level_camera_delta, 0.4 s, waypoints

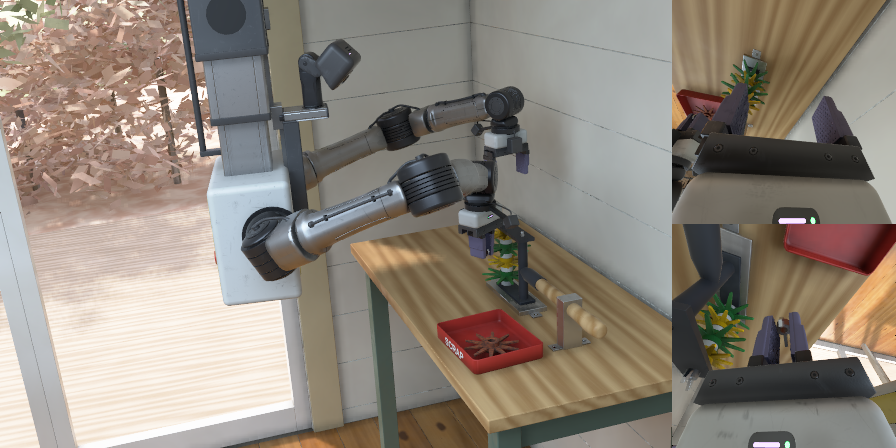R 263 707 1738, 0 100 0, -74 0 -67, 16. L 371 604 1990, 0 100 -1, 92 0 40, 80. Base. Camera 868, -3 33 94, 100 10 0

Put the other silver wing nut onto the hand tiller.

R576448525499493500484 L503496514500494500500 B500500500
